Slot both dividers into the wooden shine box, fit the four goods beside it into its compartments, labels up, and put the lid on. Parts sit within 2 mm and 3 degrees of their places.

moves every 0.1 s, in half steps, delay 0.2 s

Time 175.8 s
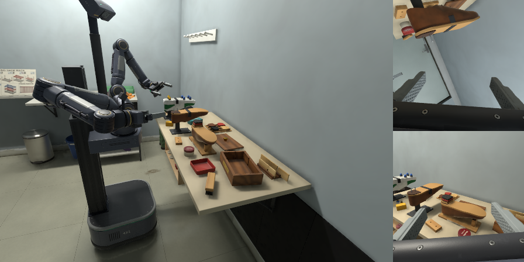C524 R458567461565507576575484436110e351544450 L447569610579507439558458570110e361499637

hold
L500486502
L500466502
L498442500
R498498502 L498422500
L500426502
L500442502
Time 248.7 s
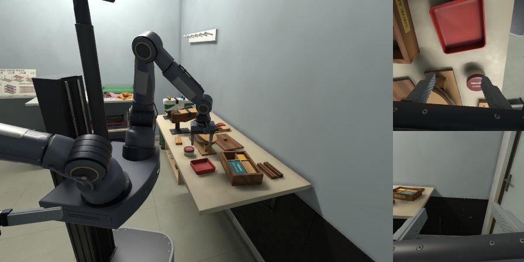C524 R448567304595507530531484406110e352544350 L509609473499595531400501491078e454499446

L467520538520500502500
L487518524510500502500
L495510511
hold
L500502502
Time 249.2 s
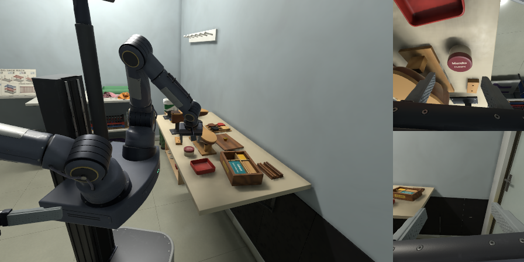C524 R448567304595507530531484406110e352544350 L496611482497586551400501492078e449504433

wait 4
L502500502
hold
hold
hold
L499522514
L496544526
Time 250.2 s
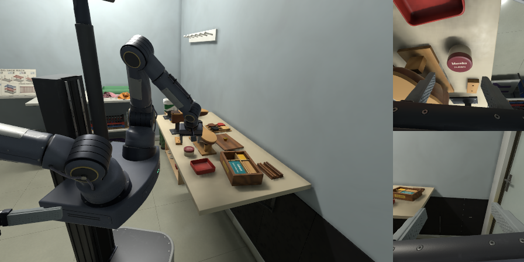C524 R448567304595507530531484406110e352544350 L496612483496586551400500492078e450504433

L495554532
L496552530
L496540526
L498528518
L498514510
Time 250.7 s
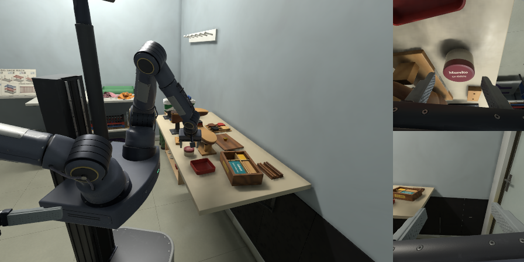C524 R448567304595507530531484406110e352544350 L495622488496586552400500492078e461508431

hold
hold
L502500502500500500467
hold
hold
hold
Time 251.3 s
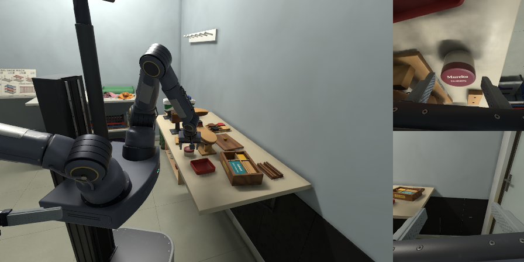C524 R448567304595507530531484406110e352544350 L495625490496586551400500492078e466510431

hold
hold
hold
hold
L500478502
L500454500500502500500
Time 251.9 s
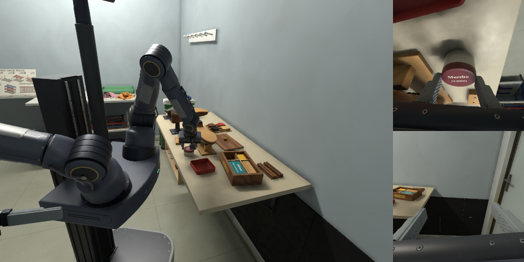C524 R448567304595507530531484406110e352544350 L495625491496586552400500492056e466510431

L508436493500508500500e429468517
L518434482502516500500
L540444458502524500500
L561458436500532500500
L579470429500536500500
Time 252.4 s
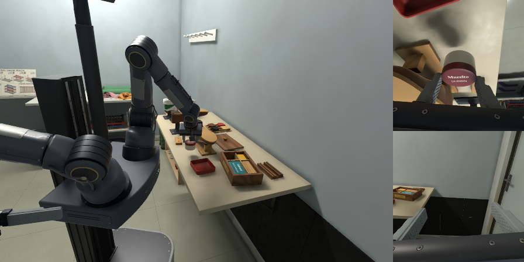C524 R448567304595507530531484406110e352545350 L497614489499586552400500498056e453504435

L588476433500538500500e507502495
L596482445500538500500e526506495
L599486458500538500500e538506502
L604488474498536500500e550504513
L610490485498536500500
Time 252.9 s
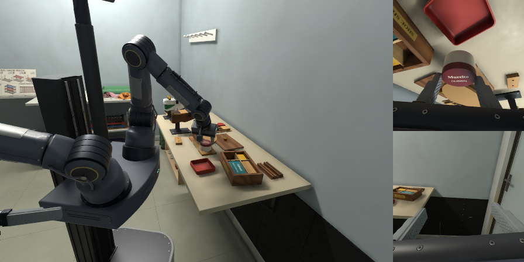C524 R448567304595507530531484406110e352544350 L520605470516585549405499533056e451503435

L611494500498536500500
L608500509500536498500
L579516511500528498500
L547530508500518498500
L520524504
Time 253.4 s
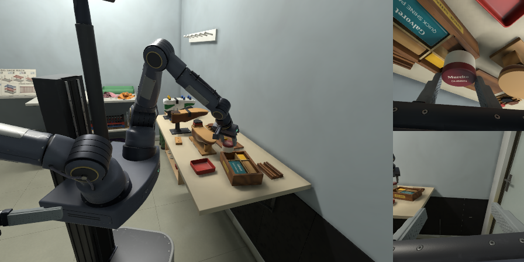C524 R448567304595507530531484406110e352544350 L548604468531586541421499561056e467505441

L505512503498502500500
hold
hold
hold
L500500502
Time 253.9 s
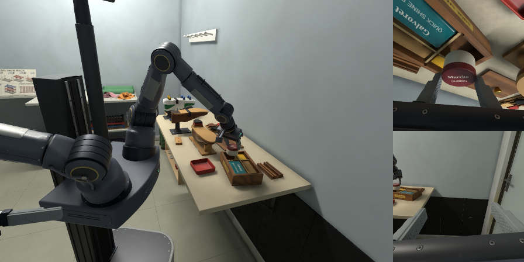C524 R448567304595507530531484406110e352544350 L552609469533586539424500565056e473507441

L500502502
L498508502
L493518503
L493528503
L498534502
L500536502e518522483
L500536502e518522483
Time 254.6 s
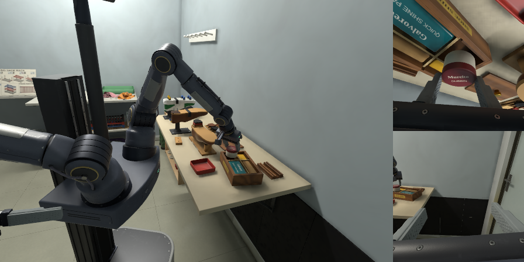C524 R448567304595507530531484406110e352544350 L551612469533586539424500565056e474509440

L500528502e515516487
L500522502498500500511e512512492
Le505506497
hold
L500500502
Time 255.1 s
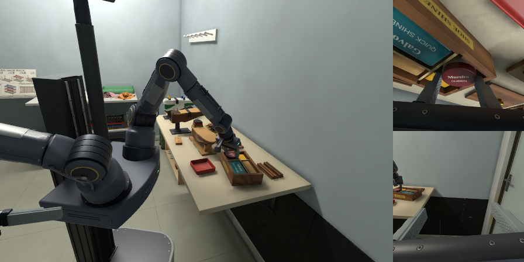C524 R448567304595507530531484406110e352544350 L551621469533586539424500565056e479513436

hold
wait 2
L500498502
L500494502
hold
hold
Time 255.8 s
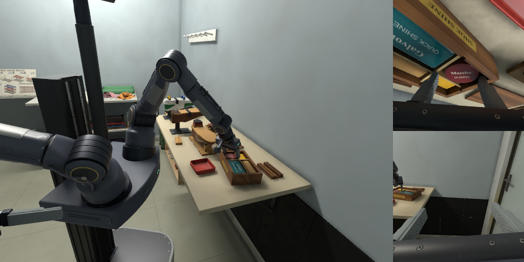C524 R448567304595507530531484406110e352544350 L551621469533586539424500565067e479514436

hold
L500478502
L498456508500500500494
L499440533502490500500
L499440561504480499485
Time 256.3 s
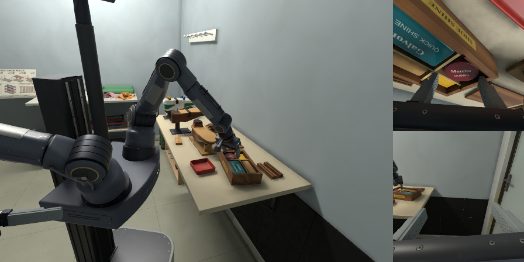C524 R449567304595507530531484406110e352545350 L551619469533586539424500565067e478512437

L500452586506474499500
L500468600507472497481e515498518
L500482611507472497500e527506518
L501494609505474497500e535512520
L500506613505472497500
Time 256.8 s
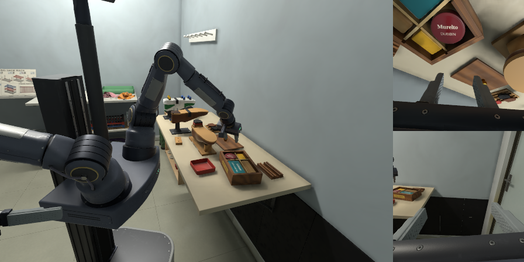C524 R448567304595507530531484406110e352544350 L551606485527584547414499551048e476507444

L501516609505472497500
L500530602505474497500
L500540594505476497500
L500544576505482497500
L503542554502488498500
